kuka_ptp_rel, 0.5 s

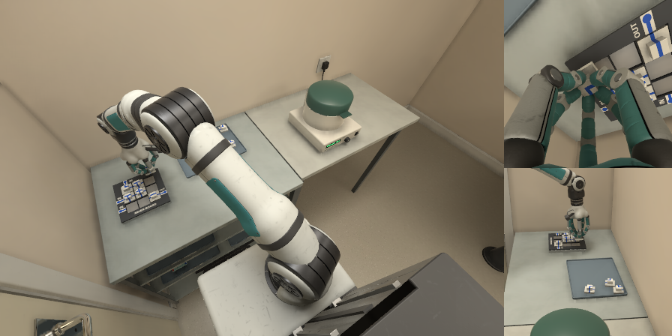R joints -24 48 74 -3 55 -69, 673 256 88, 6 -3 -100, -7 100 -3, 19, tips 0 -18 147, 16 -5 147, 9 15 146, -10 14 146, -16 -5 146. Torso joints 652. Base. Camera 7 152 790, 52 -29 -80, -49 -87 0

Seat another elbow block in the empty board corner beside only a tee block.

PTP_REL {A1 -1.93, A2 1.13, A3 0.68, A4 -0.62, A5 -1.60, A6 4.26}
GRIP(4.4)
SET_middle({middle_x 0.9, middle_y -0.3, middle_z 0.6})
SET_ring({ring_x -1.2, ring_y -1.1, ring_z 1.0})
